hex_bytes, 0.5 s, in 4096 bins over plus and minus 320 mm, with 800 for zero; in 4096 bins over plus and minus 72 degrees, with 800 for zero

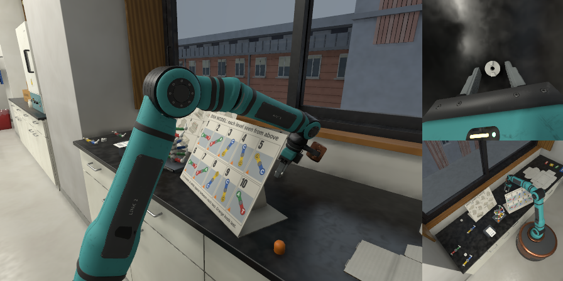R 287 412 921, -30 93 20, 58 0 82, 54. Base. Camera 1231, 0 28 96, 100 1 0

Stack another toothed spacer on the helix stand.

7FF8027FE800800800CA9800800800
